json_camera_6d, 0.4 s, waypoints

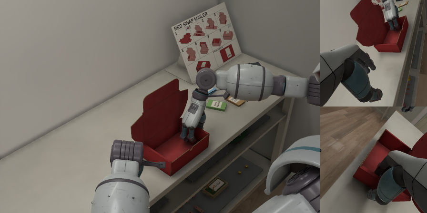R 144 125 1716, 9 73 68, -64 57 -52, 21, tips 21 33 153, 28 73 152, 6 77 153. L -87 235 1363, -6 78 62, 3 62 -78, 60, tips 21 -18 153, 30 -98 155, 6 -99 154. Base. Camera 1154, 0 -80 -60
{"right": {"position": [0.144, 0.125, 1.716], "rotation": [0.759, 0.389, -0.522, -0.644, 0.565, -0.515], "gripper": 0.021, "thumb": [0.021, 0.033, 0.153], "index": [0.028, 0.073, 0.152], "middle": [0.006, 0.077, 0.153]}, "left": {"position": [-0.087, 0.235, 1.363], "rotation": [0.997, 0.030, 0.065, 0.032, 0.623, -0.781], "gripper": 0.060, "thumb": [0.021, -0.018, 0.153], "index": [0.030, -0.098, 0.155], "middle": [0.006, -0.099, 0.154]}, "base": [0.000, 0.000, 0.000]}

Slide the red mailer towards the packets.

{"right": {"position": [0.144, 0.127, 1.718], "rotation": [0.759, 0.389, -0.522, -0.644, 0.566, -0.515], "gripper": 0.069, "thumb": [0.021, 0.016, 0.153], "index": [0.032, 0.115, 0.152], "middle": [0.007, 0.104, 0.154]}, "left": {"position": [-0.087, 0.235, 1.363], "rotation": [0.997, 0.030, 0.065, 0.032, 0.623, -0.782], "gripper": 0.061, "thumb": [0.021, -0.018, 0.153], "index": [0.030, -0.098, 0.155], "middle": [0.006, -0.099, 0.154]}, "base": [0.000, 0.000, 0.001]}
